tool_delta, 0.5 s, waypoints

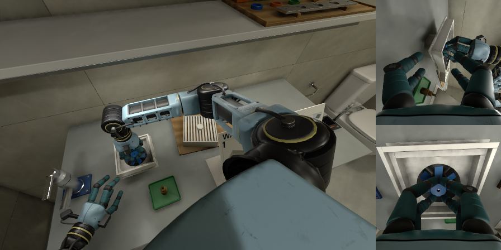R -222 574 300, 0 100 0, 94 0 33, 0, tips 19 -7 130, 19 9 131, -19 10 131, -19 -10 131. L -260 556 162, 16 36 92, 6 -93 35, 55, tips 19 36 131, 19 -36 131, -19 -36 131, -19 36 131. Base. Head -46 52. Camera 646, 0 79 62, 100 0 0

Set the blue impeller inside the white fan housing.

R500500512500500500499t499502499i500498499m500497499r500503498 L500500500500500500501t500500500i500500500m500500500r500500500 B500500500
